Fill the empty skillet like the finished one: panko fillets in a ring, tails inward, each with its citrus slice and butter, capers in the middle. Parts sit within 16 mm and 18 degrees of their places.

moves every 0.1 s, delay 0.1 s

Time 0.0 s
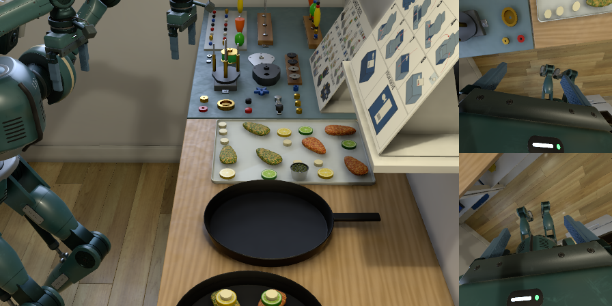C532 R402675612499600500464500407110e340643576 L464697707500600501464501407110e403661746

hold
R500499500
R500497500
R500494500e500494500 L500501500e500496503
R500492500e500490499 Le501493504
R500489500e500487499 Le501491505
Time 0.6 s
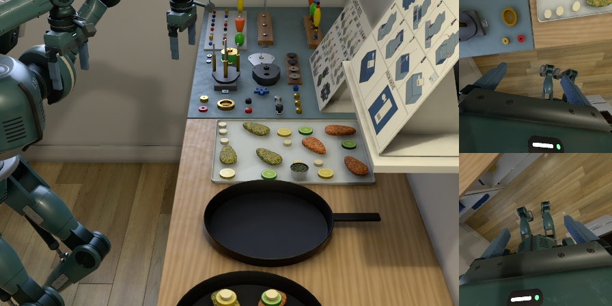C532 R402674612499600500464500407110e340642576 L464697707500600501464501407110e403661746

R500487500e500486500 Le501491505
R500484500e500484500 Le501489506
R500483500e500482500 Le501488506
R500481500e500480500 Le502487506
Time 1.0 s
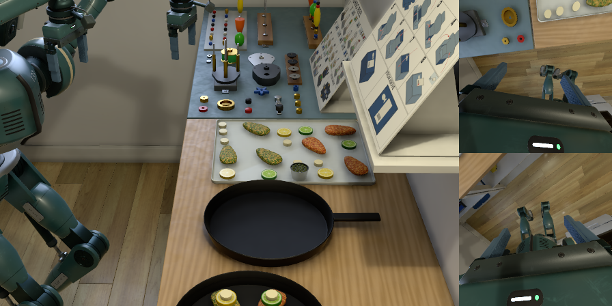C532 R402667612499600500464500407110e340634576 L464697707500600501464501407110e403655749

R500480500e500479500 Le502486506
R500478500e500478500 Le502486506
R500478500e500478500 L501500500e502485505
R500478500e500478500 Le503485505
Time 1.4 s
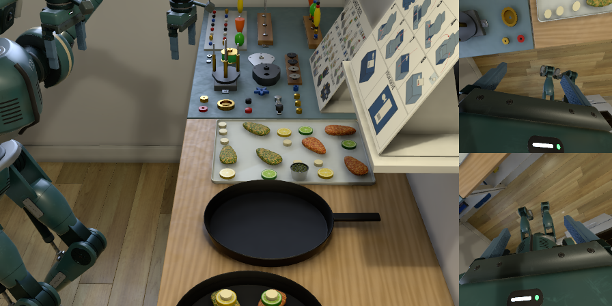C532 R402658612499600500464500407110e340625576 L464697707500600501464501407110e404649752

R500478500e500478500 Le503485505
R500479500e500478500 Le502485505
R500480500e500479500 Le502485504
R500481500e500480500 Le503486503
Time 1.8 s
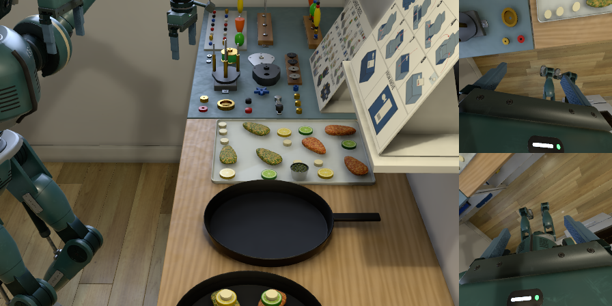C532 R402649612499600500464500407110e340616576 L464697707500600501464500407110e405643753

R500483500e500483500 Le503488503
R500485500e500485500 Le502490502
R500487500e500487500 Le502491502
R500489500e500489500 Le502493501
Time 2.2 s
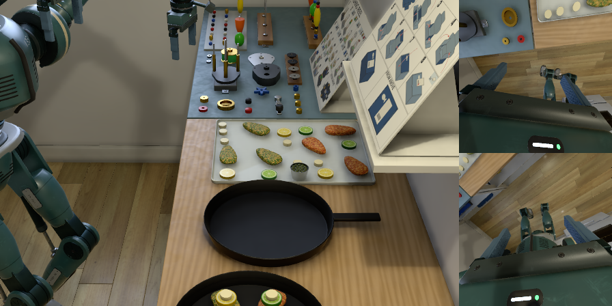C532 R402642612499600500464500407110e340609576 L464697707499600501464500407110e406638754

R500492500e500492500 L500499500
R500496500e500496500
hold
hold
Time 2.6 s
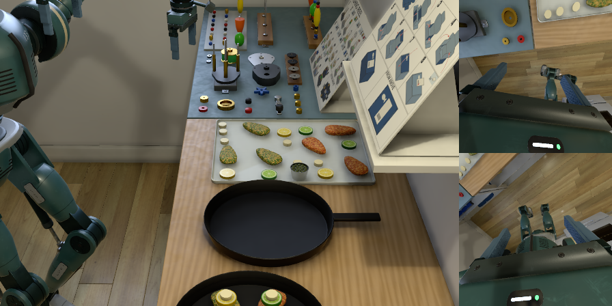C532 R402640612499600500464500407110e340607576 L464697707500600501464500407110e406637755

hold
B504499498
B512498492
B524495485
B536493477
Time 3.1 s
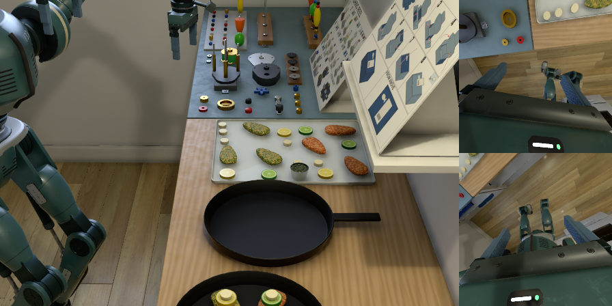C532 R403639610500600500463500407110e342607573 L467697704500600500463500407110e412637751

B547491471
B554489466
B560487462
B564486460
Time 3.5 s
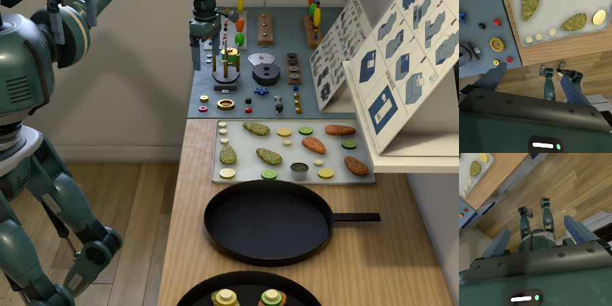C532 R416640591499600500455500411110e352607559 L488697680500600500455500411110e439637729

B566486458
B565486459
B563486460
B559487463
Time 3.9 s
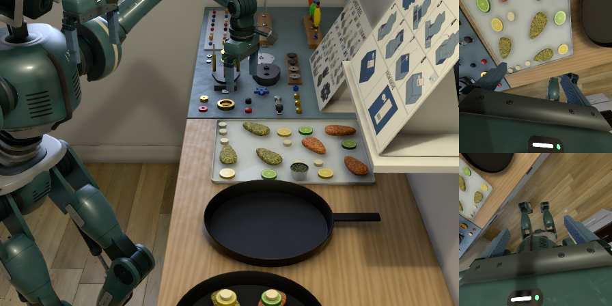C532 R430640565499600500444500417110e363607541 L512697644500600501444500417110e470637699

B552489466
B543491472
B534493478
B523495485
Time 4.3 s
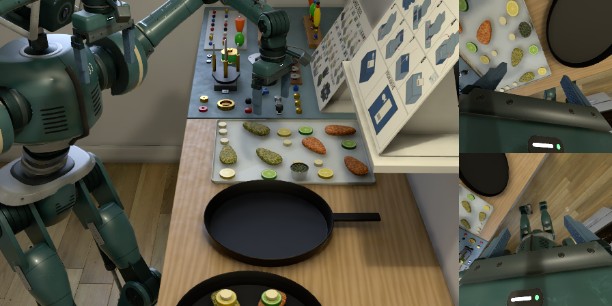C532 R438640545499600500438500422110e368607530 L527697617500600501437500422110e486637680

B512498493
R499499502
hold
hold
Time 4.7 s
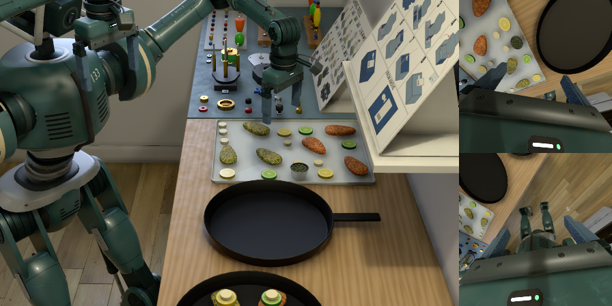C532 R440640539499600500435500424110e370607525 L531697608500600501435500424110e492637672

hold
hold
hold
L500503503499501500494
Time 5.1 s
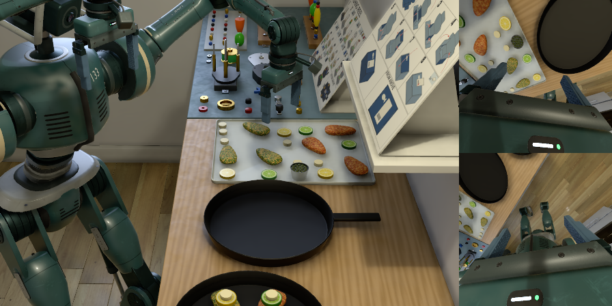C532 R440640539499600500435500424110e370607525 L530697608500600501435500424110e492637672

L499508505499502500484
L499515509500502500500
L499520514500503500487
L499526519500504500500
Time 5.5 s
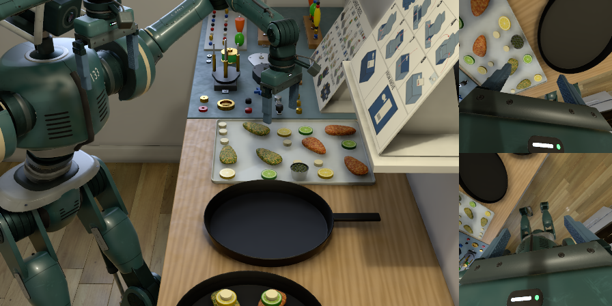C532 R440640539499600500435500424110e370607525 L530701611500600500433500425090e492640677

L498532522500504500489
L497538526500503500500
L497542529500503500490
L497544531500503500500
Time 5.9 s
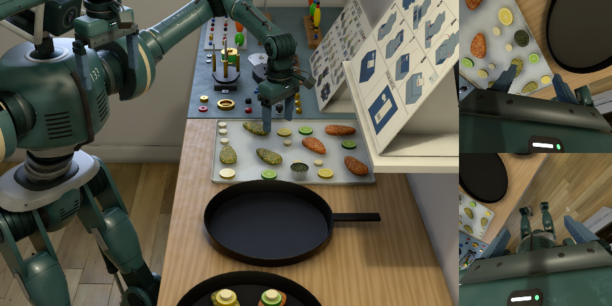C532 R440640539499600500435500424110e370607525 L529716621500600500430500429070e491651687

L497544532500503500500
L497542531500503500500
L498540528501503500500
L497537524501503500500e485572519
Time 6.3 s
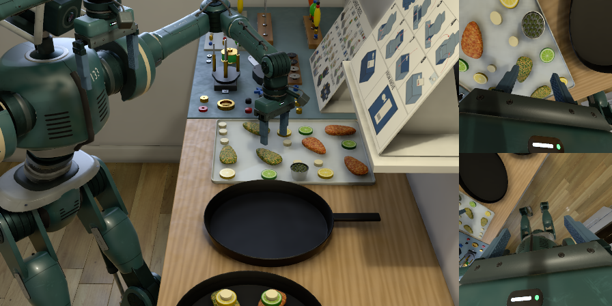C532 R440640539499600500435500424110e370607525 L528731633500600499427499432065e488665696

L497531521500503500500e483568512
L498523518500503500500e484544508
L499514512
L499507505501501499500
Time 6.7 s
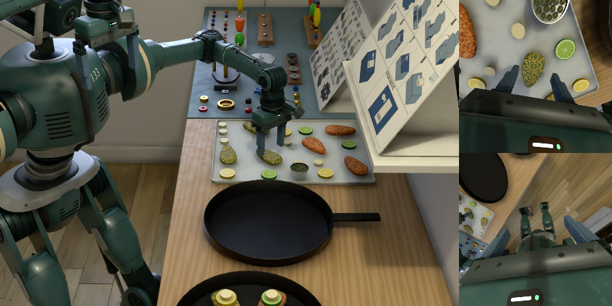C532 R440639539499600500436500424110e370607525 L527744641499600499423499436065e482691702

hold
hold
L502505499500501500500
L503511497500502500500
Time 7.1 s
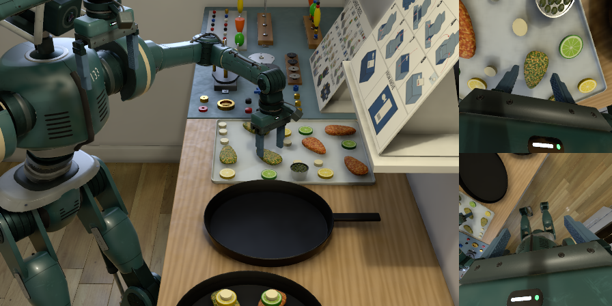C532 R440640539499600500435500424110e370607525 L527746643500600500423500436065e481692702

L502514498
L501513499500501500497
L500510500
L501506500500500500497
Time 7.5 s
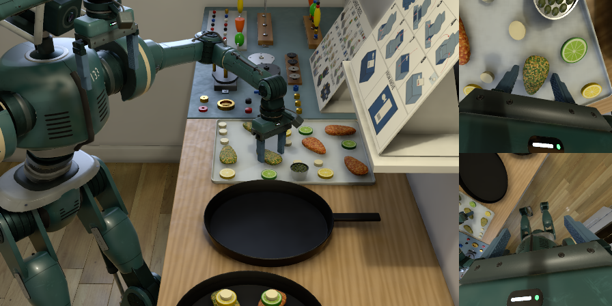C532 R440640539499600500435500424110e370607525 L527752642500600500421500438062e482691702

L500503500
L500501499500500500497
hold
L500500500500500500497
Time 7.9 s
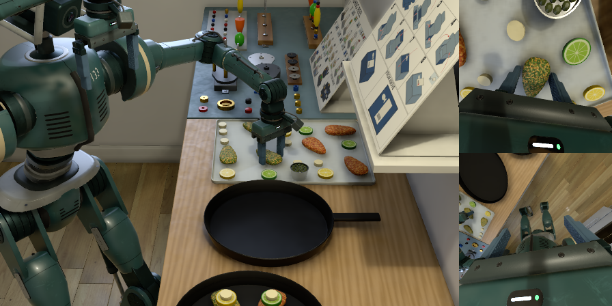C532 R440640539499600500435500424110e370607525 L527753642500600500421500438057e482690701

hold
L500500500500500500497
hold
L500500500500500500497
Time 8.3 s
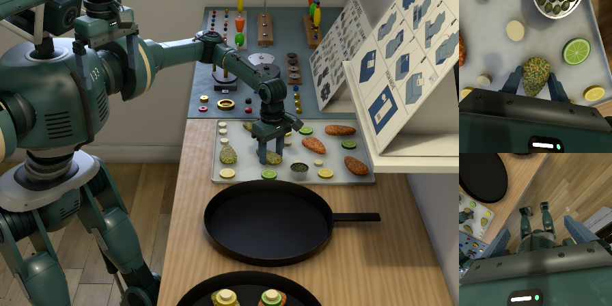C532 R440640539499600500435500424110e370607525 L527753642500600500421500438051e482690701

hold
hold
L500500500500500500497e498508500
Le496517499
Le496519498
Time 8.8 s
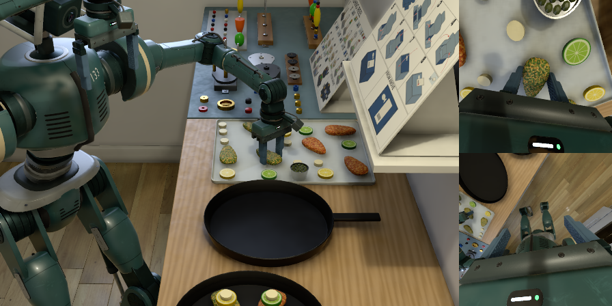C532 R440640539499600500435500424110e370607525 L527753642500600500422500438049e482694701

L500497500
L500492500e499503500
L501486497500497500500e503498498
L502480492500494500500e506499495
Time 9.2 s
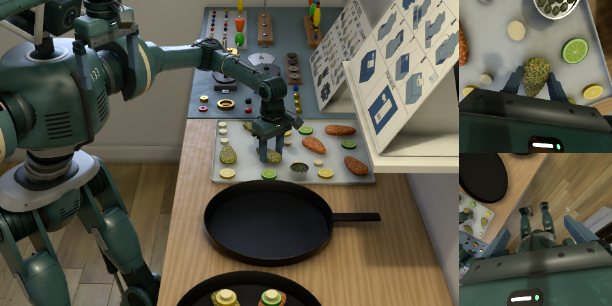C532 R440640539499600500435500424110e370607525 L528750641500600500422500437049e481696701

L503479485500491500500e511496491
L504481479500489500500e516495486
L506483476500489500500e517506480
L508487467499488501500
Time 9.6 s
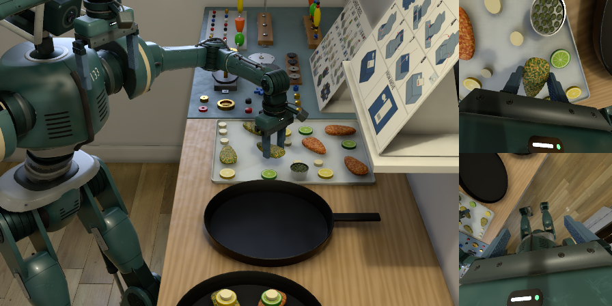C532 R440640539499600500435500424110e370607525 L529743635500600501431501428049e485695697

L510492458499488501500
L512495450500487500500e524522452
L513497446500486499500e525507452
L513497445500485499500e524497452
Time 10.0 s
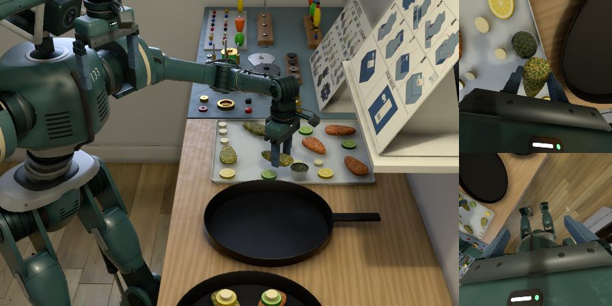C532 R440640539499600500435500424110e370607525 L534740614499600500448500415049e497705676

L513498443500485500500e521493451
L513499444499485500500e518490451
L513499444499485499500e513494448
L514500444499485499500
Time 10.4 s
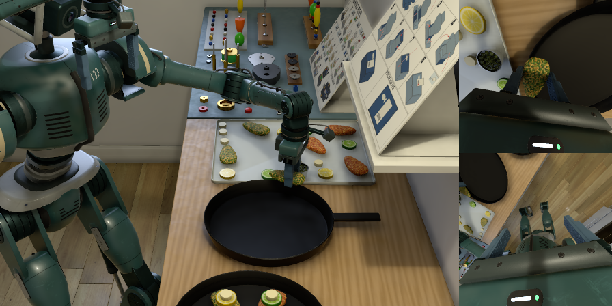C532 R440640539499600500435500424110e370607525 L540740591500600501468500405049e505702654

L513503444499485500500
L511508452499485500500
L509512463499485500500
L506512475499487500500
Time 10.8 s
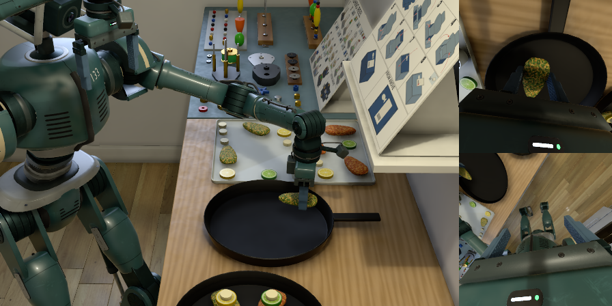C532 R440640539499600500435500424110e370607525 L544742572499600500487500401049e505702636

L504509484500489500500
L502504491500492499500
L501502497
L500501500
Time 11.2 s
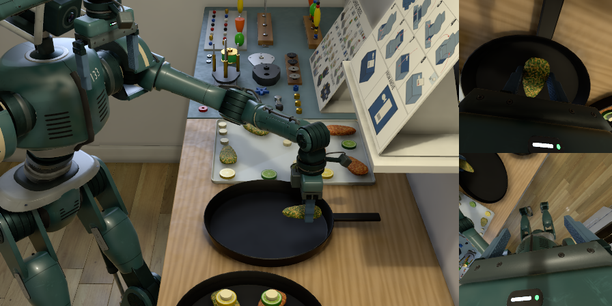C532 R440640539499600500435500424110e370607525 L546745566500600501501501400049e504701627

hold
hold
L501503500
L502509501
L502514501
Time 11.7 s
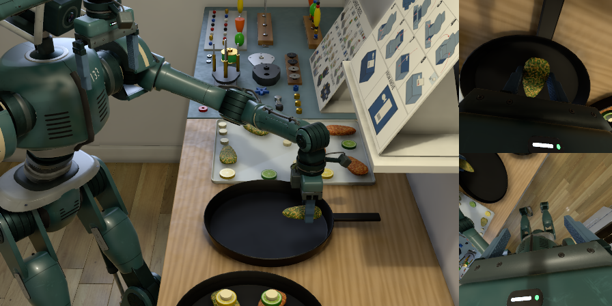C532 R440640539499600500435500424110e370607525 L546746566500600500501500400049e504702627

L502516501
L501513500
L500509500499500500513
L500505500
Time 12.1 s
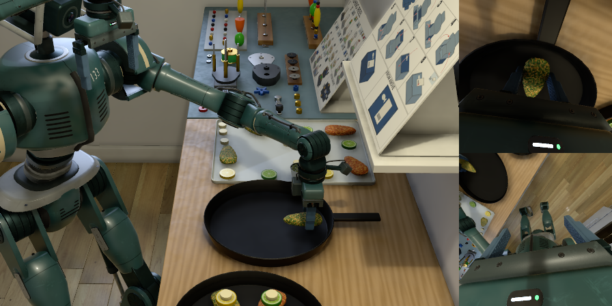C532 R440640539499600500435500424110e370607525 L547752567500600500501500400049e503704627

L500501501500500500500
L500500500
hold
L500497500
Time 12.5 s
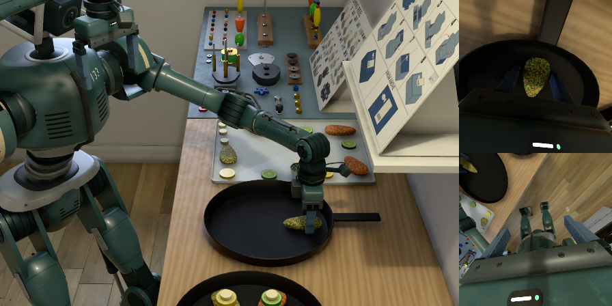C532 R440640539499600500435500424110e370607525 L547752567500600500501500400062e503704627

L500493500
L500486502500502500500
L501480504500506500500
L502478514500509500500
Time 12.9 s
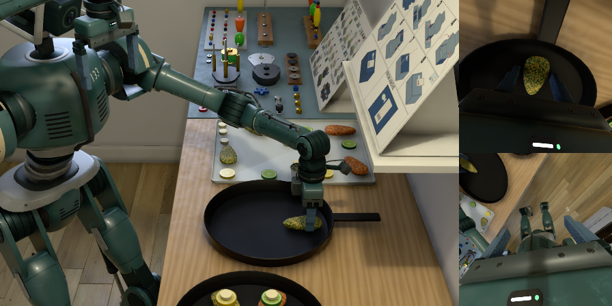C532 R440640539499600500435500424110e370607525 L547748567500600500499500400062e504703628

L504481527500512500500
L506486540500514500500
L507493546500514500500e505496543
L508498551500514500500
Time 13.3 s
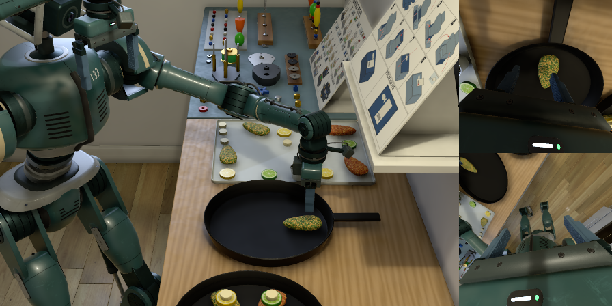C532 R440640539499600500435500424110e370607525 L548741577500600500484500401062e505702637

L508500552500515500503
L508500552500515501500
L508500551500514501500
L508500551500514500500
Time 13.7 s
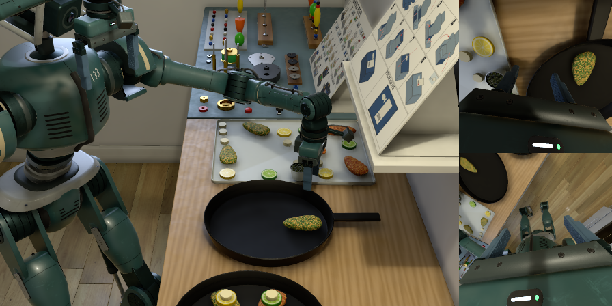C532 R440640539499600500435500424110e370607525 L551741599500600499463500407065e505700656

L508500552501514500500
L508501552501514500500
L508501551500514500500
L508501551500514500500
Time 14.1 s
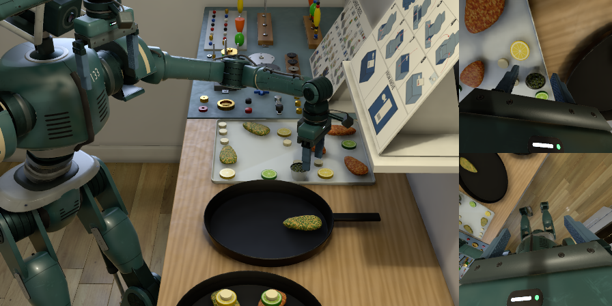C532 R440640539499600500435500424110e370607525 L555741623500600500443500418065e500696676

L508501551500514500500
L508504551500514500500
L508509551500514500500
L508511546500515499500
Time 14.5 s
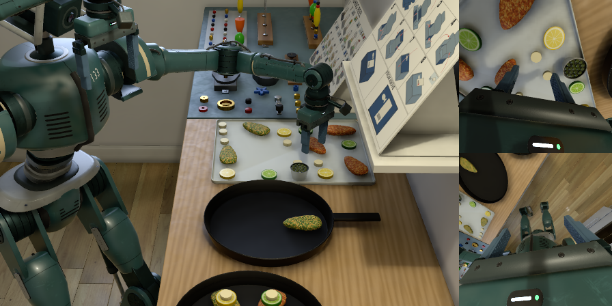C532 R440640539499600500435500424110e370607525 L558742642500600500429499430065e496692685

L506510538500514499500
L504507527501513500500
L502505517501511500500
L502502509500507500500
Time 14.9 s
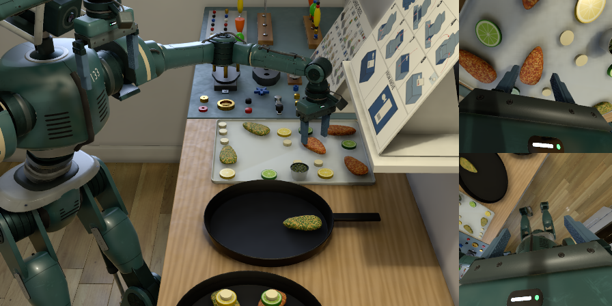C532 R440640539499600500435500424110e370607525 L560746659500600500415500448065e492688691

hold
L500500500
hold
hold
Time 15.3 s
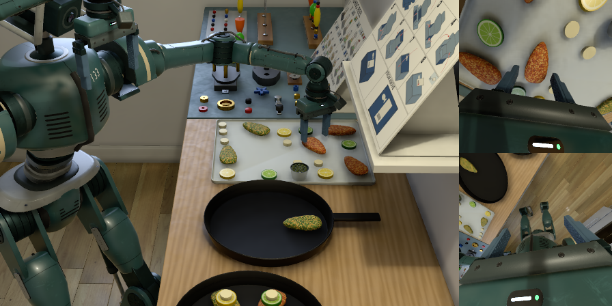C532 R440640539499600500435500424110e370607525 L560746661500600500413500451065e492688692

L499504500
L498509501
L498512501
L499514501500500500497
L499512500
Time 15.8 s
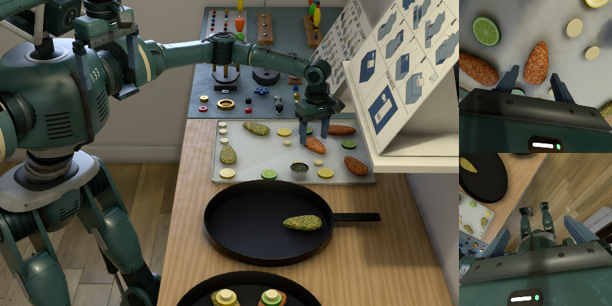C532 R440640539499600500435500424110e370607525 L560750661500600500413500451065e492688692

L500509500500500500497
L500504500
hold
L500500500
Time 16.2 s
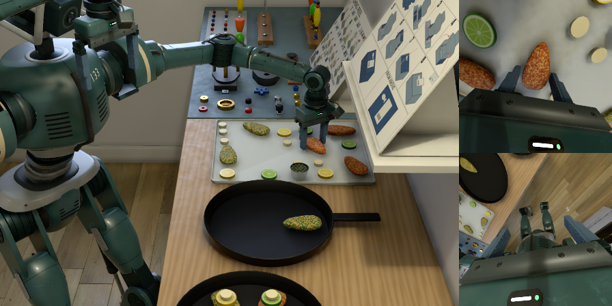C532 R440640539499600500435500424110e370607525 L560753661500600500413500451059e492689692

L500500500500499500497
hold
L500500500500500500497
hold
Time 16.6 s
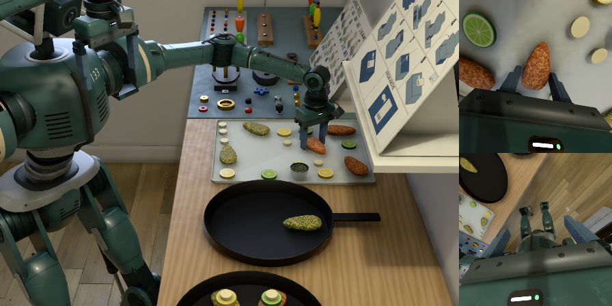C532 R440640539499600500435500424110e370607525 L560753661500600500413500450053e492689692

L500500500500500500497
hold
L500500500500500500497
hold
hold
